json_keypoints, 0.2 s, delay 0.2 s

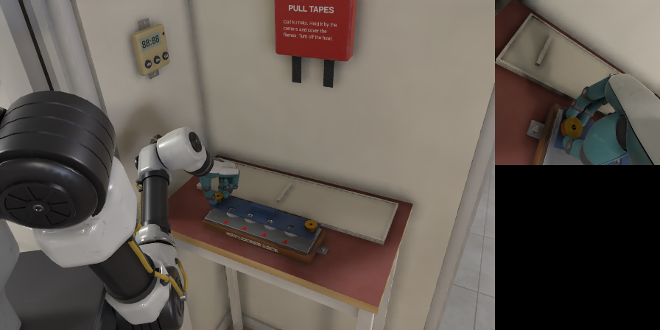R 479 -314 930, 1 1 -100, 71 -70 0, 19, tips 14 29 124, 24 64 125, 7 62 125, -10 39 59, -21 40 54. Base. Camera -312 -335 1525, 84 -6 -54, -11 -99 -6
{"arm": {"points": [478.0, -316.0, 1049.5, 464.9, -300.9, 929.6, 492.4, -328.0, 929.4], "thumb": [14.3, 29.5, 124.0], "index": [24.4, 63.9, 125.5], "middle": [6.5, 62.5, 124.6], "ring": [-9.6, 39.5, 58.9], "little": [-21.2, 39.6, 53.6]}, "base": [0.0, 0.0, 0.000]}

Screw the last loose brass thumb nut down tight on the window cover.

{"arm": {"points": [479.3, -315.3, 1049.4, 480.1, -303.2, 929.4, 479.1, -326.8, 929.4], "thumb": [17.0, 45.7, 119.4], "index": [22.8, 54.8, 123.1], "middle": [6.3, 56.8, 122.4], "ring": [-9.6, 40.8, 56.7], "little": [-21.3, 40.9, 52.0]}}
